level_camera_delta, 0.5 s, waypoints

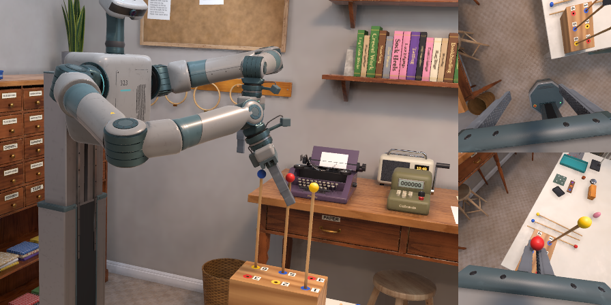R 184 384 1392, 50 87 -4, -7 -1 -100, 9. L 81 302 1727, 0 100 0, -41 0 -91, 128. Camera 705, 1 19 98, 100 -5 0

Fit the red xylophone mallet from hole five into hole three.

R500477500500500500491 L500500500500500500500
